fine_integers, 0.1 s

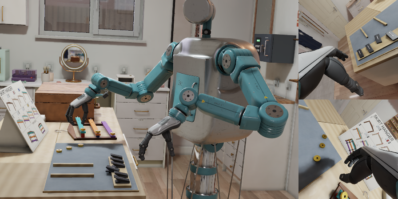R 495 -356 106, 1 -7 -100, 100 3 1, 35, tips 15 22 125, 24 71 125, 6 72 125. L 380 291 125, 0 0 -100, -100 0 0, 96, tips 15 12 123, 21 -106 124, 4 -106 125. Base. Camera 983 1526 530, -41 -90 -15, -91 41 5
49497,-35612,10580,21443,22161,-608,3454,1505,2195,12461,2402,7130,12506,599,7169,12530,37983,29093,12529,-22209,22212,19,9600,1517,1196,12311,2121,-10564,12425,411,-10617,12530,0,0,0

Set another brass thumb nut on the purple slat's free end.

52849,-31300,10578,21958,21912,-354,3489,1521,2167,12463,2401,7126,12499,594,7167,12531,37983,29122,12553,-22213,22219,7,9600,1515,1193,12311,2122,-10561,12426,411,-10614,12531,4,11,1
